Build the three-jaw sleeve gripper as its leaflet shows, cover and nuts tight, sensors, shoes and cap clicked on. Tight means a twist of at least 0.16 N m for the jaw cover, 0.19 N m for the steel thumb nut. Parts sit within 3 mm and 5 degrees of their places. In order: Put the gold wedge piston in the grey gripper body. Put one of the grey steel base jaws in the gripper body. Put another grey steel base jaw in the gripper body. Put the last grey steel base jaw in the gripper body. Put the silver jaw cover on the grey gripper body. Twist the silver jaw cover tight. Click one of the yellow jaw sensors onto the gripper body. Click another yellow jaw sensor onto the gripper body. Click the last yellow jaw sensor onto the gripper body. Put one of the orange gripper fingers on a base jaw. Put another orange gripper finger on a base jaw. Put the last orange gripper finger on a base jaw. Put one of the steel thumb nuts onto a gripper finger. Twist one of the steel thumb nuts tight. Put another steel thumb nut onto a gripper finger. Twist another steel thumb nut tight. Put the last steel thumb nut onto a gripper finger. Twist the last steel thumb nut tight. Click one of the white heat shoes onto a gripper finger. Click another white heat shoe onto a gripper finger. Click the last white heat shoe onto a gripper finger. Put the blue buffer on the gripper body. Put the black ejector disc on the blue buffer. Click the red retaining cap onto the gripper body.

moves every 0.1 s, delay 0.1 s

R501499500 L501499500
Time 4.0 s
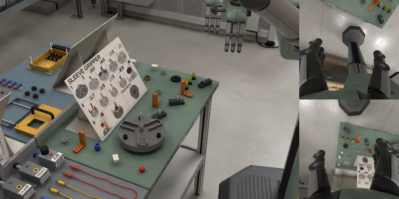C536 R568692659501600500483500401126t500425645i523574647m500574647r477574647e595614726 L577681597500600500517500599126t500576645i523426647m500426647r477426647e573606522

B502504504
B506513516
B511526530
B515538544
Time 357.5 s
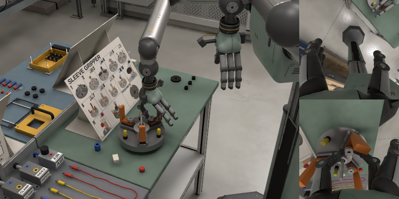C536 R499755570505600497585494447019t500481645i523597634m500517646r477597634e517649633 L556671521500600501486499599126t500576645i523426647m500426647r477426647e574596449

R501499500500546500500t500510496i500493505m500485494r500493505
R502500501500546500500t500509497i500493505m500486495r500493504
R501500501501543500500t500506498i500498502m500490497r500496503e501507502
R501499500501527500500t500502499i500502498m500496499r500501499
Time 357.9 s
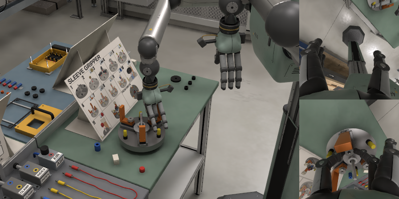C536 R499755570504600496532495405018t500481644i523590639m500517646r477589639e518654636 L556671521500600501486499599126t500576645i523426647m500426647r477426647e574596449

R501499500500507500500t500499500i500504497m500499500r500504497
R501500501499483500500m500500499
R501500501499464500500t500499500m500501500
R501499501500455501500t500499500
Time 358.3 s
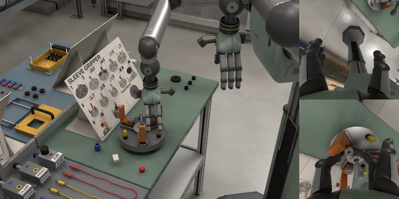C536 R499755570503600496519495402021t500480645i523590639m500519646r477591638e518654636 L556671521500600501486499599126t500576645i523426647m500426647r477426647e574596449

R501499500500455501500t500497500m500502500
R501499500499454500500t500493500i500505497m500506500r500504498
R501499501499454500500t500501500i500512490m500499500r500511492e497486490
R500499501500455500500i500511491m500495499r500509493
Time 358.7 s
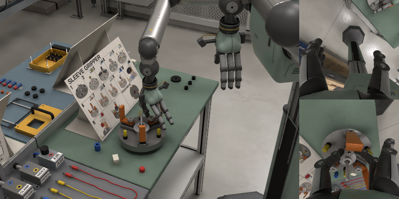C536 R499755570505600497577494436027t500477645i523592638m500522646r477593637e517650634 L556671521500600501486500599126t500576645i523426647m500426647r477426647e574596449

R500498500500457500500t500509498i500504497m500487497r500502498
R501499500500473500500t500501500i500503497m500499500r500502498
R501499501500493500500m500500501r500502498
R501499501500517500500t500504499i500501499m500493498r500501500
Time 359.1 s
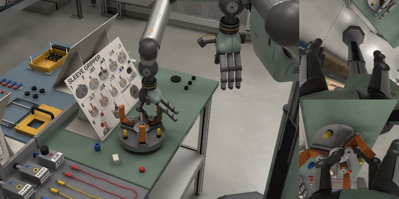C536 R499755570506600499599494488021t500480644i523601631m500518646r477600631e516645630 L556671521500600501486500599126t500576645i523426647m500426647r477426647e574595449

R501499501500537500500t500510497i500498501m500485494r500494505
R501500501500545500500t500512495i500495504m500482492r500494505
R501500501500546500500t500511496i500494505m500483493r500492507
R501499501501545500500t500512496i500495503m500482493r500495503e501511505
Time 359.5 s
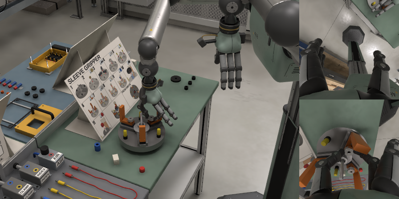C536 R499755570506600497585494447019t500481644i523595635m500517646r477595635e517649633 L556671521500600501486499599126t500576645i523426647m500426647r477426647e574595449

R501499500501546500500i500497502r500497502
R501499500501546500500i500498502r500496502
R501499500501543500500t500511496i500495503r500494504e502509503
R501500501500526501500i500497502
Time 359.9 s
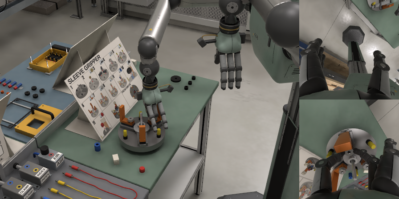C536 R499755570504600496532495405018t500481644i523591639m500517646r477590639e517654636 L556671521500600501486499599126t500576645i523426647m500426647r477426647e574596449

R501500501500509501500i500499500r500494503
Rr500498501
Rr500499501
R501499501500500500500t500508497i500504498m500486495r500499501
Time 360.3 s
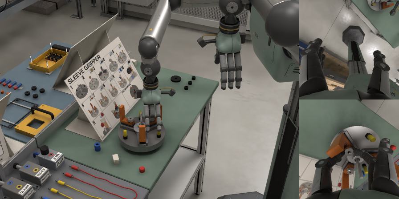C536 R499755570502600496509496400018t500481644i523584643m500517646r477583643e518656637 L556671521500600501486499599126t500576645i523426647m500426647r477426647e574595449

R501499501500501500500t500503499i500502499m500495499r500498501
R501499501500498500500t500499500i500501500m500501500r500499500
R501499501500482500500
R501500500500464500500t500499500
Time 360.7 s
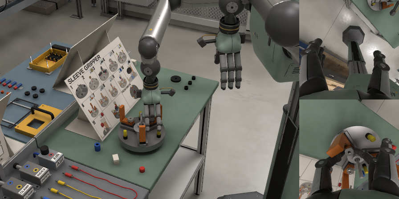C536 R499755570502600496510496401020t500480644i523585642m500518646r477582644e518656637 L556671521500600501486499599126t500576645i523426647m500426647r477426647e574595449

R501500500499455500500t500499500i500499501m500500499e497489492
R501499500499454500500t500496500i500502499m500503500r500504498
R501498500499454500500t500493500i500508495m500506500r500509495
R501498501500454500500t500500501i500518486m500500501r500519486
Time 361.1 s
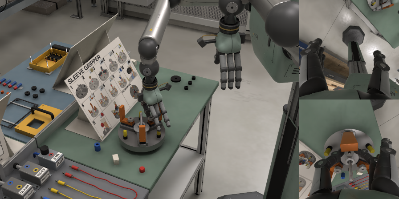C536 R499755570504600497564495424024t500478644i523585643m500520646r477584643e517651635 L556671521500600500486500599126t500576645i523426647m500426647r477426647e574596449

R501499501500454500500t500500501m500499500e498487488
R501499500499457500500t500506499i500509492m500491498r500508493
R500499500499473500500t500501500i500506495m500499500r500506495
R501499501500492500500t500504500m500497501
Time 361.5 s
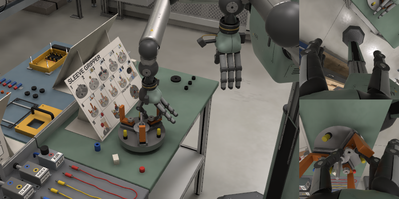C536 R499755570506600499598494480025t500477645i523598633m500520646r477598633e516646631 L556671521500600500486500599126t500576645i523426647m500426647r477426647e574596449

R501499501500517500500t500503499i500504497m500496499r500504497
R501500501500537500500t500509497i500499501m500487495r500499501
R501500501501545500500t500513495i500494505m500481492r500494505
R501500501501546500500i500493505r500493505e501511505
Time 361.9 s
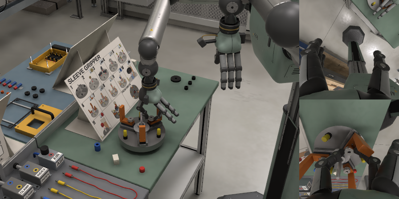C536 R499755570506600498593494463020t500480644i523601631m500518646r477601630e517648632 L556671521500600501486499599126t500576645i523426647m500426647r477426647e574596449

R502500500501546500500i500493505r500493505
R502499500501545500500i500493505r500494505
R502499500500546500500i500493504r500493504
R501499501500543501500t500508497i500496503m500487495r500495503e501508503
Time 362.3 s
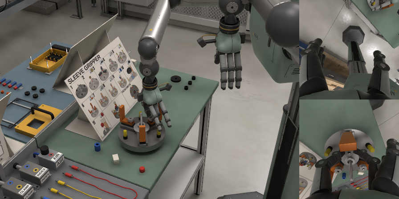C536 R499755570504600497548495412018t500481644i523593637m500517646r477593637e517653635 L556671521500600501486499599126t500576645i523426647m500426647r477426647e574596449

R501499501500527500500t500503499i500501499m500495499r500501499
R501499500500507500500t500499500i500505497m500501500r500505497
R501499500500483500500r500505497
R501499501500464500500t500499500
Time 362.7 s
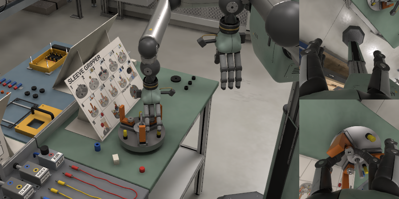C536 R499755570503600496509495401020t500480644i523591638m500518646r477591638e518655637 L556671521500600501486499599126t500576645i523426647m500426647r477426647e574596449

R501499501499455500500t500499500m500501500
R501499500499453500500t500497500m500502500
R501499500500454500500t500494500i500503498m500506500r500503498e498487489
R500499500500454501500t500500501i500509493m500500501r500509493
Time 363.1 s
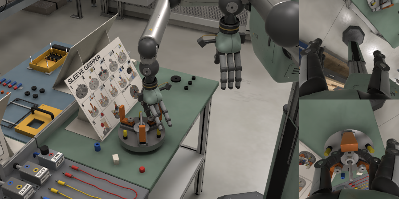C536 R499755570505600496565494424024t500478644i523594637m500520646r477594636e517652635 L556671521500600501486500599126t500576645i523426647m500426647r477426647e574596449

R500499501499454501500t500500501m500499500
R501499501499458500500t500506499i500504496m500490498r500504496
R501499501500473500500t500501500i500502498m500499500r500502498
R501499501500493500500t500503500i500502498m500498500
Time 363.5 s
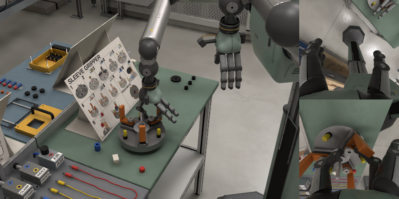C536 R499755570505600498598494481025t500477645i523601631m500520646r477601630e516647631 L556671521500600501486499599126t500576645i523426647m500426647r477426647e574596449

R501499501500517500500t500503499i500503498m500495499r500501500
R502500501500536500500t500509497i500499500m500487495r500495504e500508505
R502500500500545500500t500512496i500495504m500481493r500494505
R501500500501546500500i500494505m500483493r500491507
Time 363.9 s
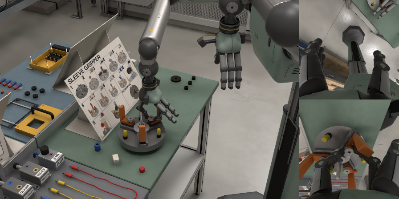C536 R499755570505600498593494463020t500480644i523600631m500517646r477601630e516648632 L556671521500600501486499599126t500576645i523426647m500426647r477426647e574596449

R501499500501546500500t500512496i500494505r500495504
R501499500500546500500i500493505r500497502
R501500500500546500500i500493505m500483493r500499501e502510506
R501499501501543500500t500509497i500496502m500487495
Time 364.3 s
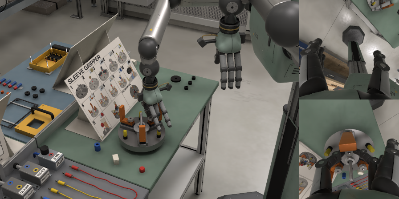C536 R499755570504600496547495412019t500481644i523593637m500517646r477590639e517653636 L556671521500600501486499599126t500576645i523426647m500426647r477426647e574596449

R501499500501527500500t500503499i500502499m500495499
R501500500500507500500t500499500i500505497m500499500
R501499501499483500500m500501500
R501499501499464500500t500499500r500501500
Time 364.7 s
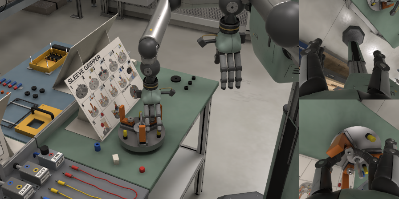C536 R499755570503600496509496401020t500480644i523593638m500518646r477590640e518656636 L556671521500600501486499599126t500576645i523426647m500426647r477426647e574596449

R501500501500455500500t500499500m500501500e498488492
R501499500500454500500t500497500m500502500
R501499500499454500500t500493500i500504497m500506500r500504497
R501499501499455500500t500501500i500510492m500499500r500513489
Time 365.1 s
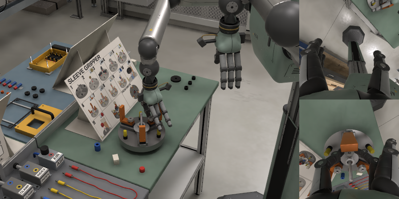C536 R499755570505600497565495424024t500478644i523593637m500520646r477589640e517651634 L556671522500600500486500599126t500576645i523426647m500426647r477426647e574596449

R500499501499455501500t500502500
R500499500499457500500t500508498i500504496m500488497r500509493e497488489
R501499501500472500500t500501500i500503497m500499500r500507494
R501498500500493500500t500502501
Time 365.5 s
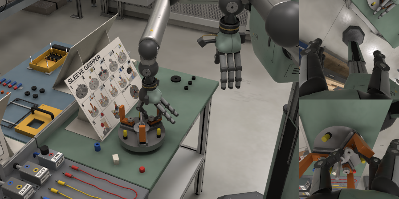C536 R499755570506600498598494481022t500478644i523600632m500519646r477597634e516647631 L556671522500600500486500599126t500576645i523426647m500426647r477426647e574596449

R501499501500517500500t500502500i500503497m500494499r500503497
R501500501500536500500t500508497i500500499m500486495r500499501
R502500501501545500500t500511496i500497503m500481493r500495504
R501500501501547500500t500511496i500495504m500483493r500493505e501511505
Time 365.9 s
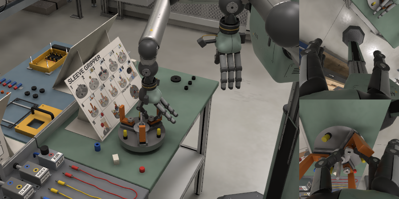C536 R499755570506600498593494464020t500480645i523597634m500517646r477599632e517648632 L556671521500600501486499599126t500576645i523426647m500426647r477426647e574596449

R501500500501546500500t500512496i500495503m500482493r500493505
R501499500501545501500i500495503r500493505
R501499501500545501500i500496503r500493504
R501500501500543500500t500509497i500497502m500487495r500496503
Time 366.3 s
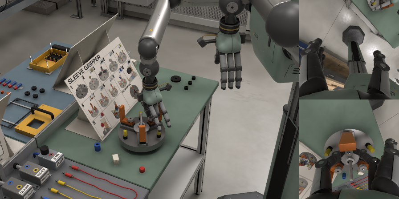C536 R499755570504600497548495412019t500480644i523591639m500517646r477591638e517653635 L556671521500600501486499599126t500576645i523426647m500426647r477426647e574596449

R501500501500528500500t500503499i500499500m500495499r500501499e500504499
R501499501500507500500t500499500i500502499m500500501r500505497
R501499501500482500500m500500499
R501500501500464500500t500499500m500500499
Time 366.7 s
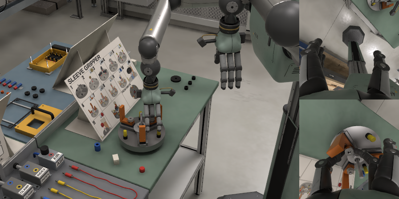C536 R499755570502600496509495401021t500480644i523589639m500518646r477590639e518655637 L556671522500600501486499599126t500576645i523426647m500426647r477426647e574595449

R501499500500456500500t500498500m500500499
R501499500499454500500t500496500i500501499m500502500
R501499501499454500500t500493500i500504497m500506500r500503498
R501499501499455500500t500500501i500512490m500500501r500510492e498487491
